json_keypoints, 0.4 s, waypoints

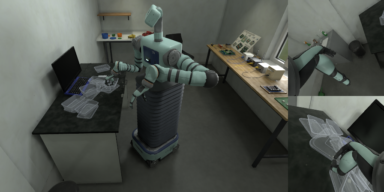R 341 -272 106, 9 13 -99, 89 -46 2, 0, tips 14 29 90, 16 45 92, 6 37 56. L 419 301 302, 0 -1 -100, -100 0 0, 81, tips 13 10 103, 18 -89 104, 3 -90 105. Base. Camera 842 925 881, -49 -66 -57, -80 60 0
{"right": {"points": [330.7, -287.6, 224.9, 332.1, -267.3, 106.2, 349.8, -276.4, 106.6], "thumb": [14.3, 28.8, 90.4], "index": [15.7, 44.8, 91.5], "middle": [5.5, 36.7, 55.7]}, "left": {"points": [419.6, 302.1, 422.3, 369.0, 301.6, 302.5, 469.6, 301.2, 302.2], "thumb": [12.7, 10.3, 103.3], "index": [17.8, -89.0, 104.3], "middle": [3.4, -89.5, 105.2]}, "base": [0.0, 0.0, 0.000]}

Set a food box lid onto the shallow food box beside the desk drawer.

{"right": {"points": [281.7, -423.7, 229.0, 289.0, -405.0, 110.2, 302.2, -420.0, 110.4], "thumb": [15.1, 31.5, 89.2], "index": [16.1, 41.1, 89.4], "middle": [5.5, 36.8, 55.7]}, "left": {"points": [419.7, 301.4, 422.3, 369.3, 301.1, 302.4, 469.9, 300.8, 302.2], "thumb": [12.7, 10.2, 103.3], "middle": [3.4, -89.5, 105.3]}}
